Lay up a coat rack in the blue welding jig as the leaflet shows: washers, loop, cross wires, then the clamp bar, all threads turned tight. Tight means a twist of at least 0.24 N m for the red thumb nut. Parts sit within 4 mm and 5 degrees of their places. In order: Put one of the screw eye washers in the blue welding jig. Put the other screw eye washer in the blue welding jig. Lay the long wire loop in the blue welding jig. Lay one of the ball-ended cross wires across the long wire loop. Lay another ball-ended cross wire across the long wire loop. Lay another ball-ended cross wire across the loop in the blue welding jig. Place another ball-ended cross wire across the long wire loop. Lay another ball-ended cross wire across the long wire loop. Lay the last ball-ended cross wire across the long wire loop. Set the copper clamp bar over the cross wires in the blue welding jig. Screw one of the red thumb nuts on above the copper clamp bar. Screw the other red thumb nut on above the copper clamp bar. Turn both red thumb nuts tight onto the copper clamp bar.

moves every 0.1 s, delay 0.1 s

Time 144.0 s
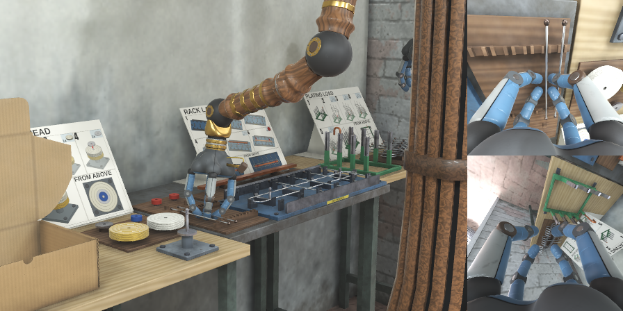C511 R661565860494595532471468590044t500468679i531500678m500531678r469500678e688535743 L481639714486598485505486401023t500522679i521500679m499479679r478500679e556527656

Lt500497500i498500500m501502500r504500499
Lt500496500i496500500m501504500r506500499
Lt500496500i496500500
Lt500495500i496500500m500504500r505500500
Lt500496500i496500500m500504500r504500500
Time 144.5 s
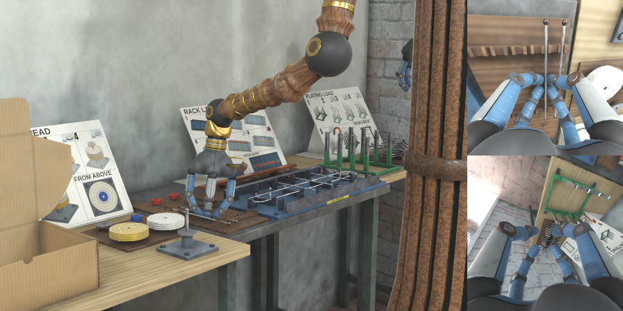C511 R661565860494595532471468590044t500468679i531500678m500531678r469500678e688535743 L481640714486598485505485401015t500518679i517500678m500483678r483500679e556527656

Lt500496500i496500500m500504500r504500500
Lt500498499i497500499m500503499r504500498
Lt500493496i490500494m500510494r512500493
Lt500488492i483500489m500517489r519500488
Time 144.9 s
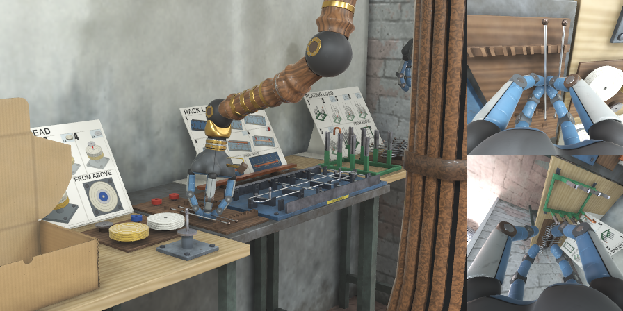C511 R661565860494595532471468590044t500468679i531500678m500531678r469500678e688535743 L481640714486598485505485401008t500514678i514500678m500486678r487500678e556527656

Lr516500490
Lt500490494i485500490m501514491r515501490
Lt500503503i503500503m502494505r496502503
Lt500501501i500500501m502497502r500502500
